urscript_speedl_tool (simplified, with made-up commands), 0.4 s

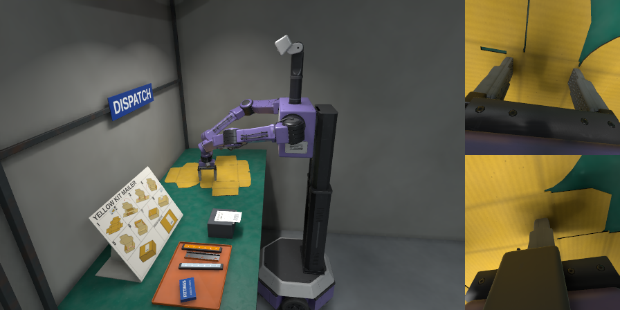R -182 782 1727, 0 100 0, -1 0 100, 0. L -180 782 1523, 0 100 0, -100 0 -1, 84. Base. Camera 797, -1 38 92, 100 3 0

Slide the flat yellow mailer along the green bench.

right: speedl(in_tool([-0.014, -0.110, 0.001, -0.01, 0.00, 0.14]), a=5)
right: rq_move(254)
left: speedl(in_tool([0.110, 0.011, 0.000, 0.01, 0.00, 0.13]), a=5)
left: rq_move(27)
set_base([0.000, 0.000, 0.000])
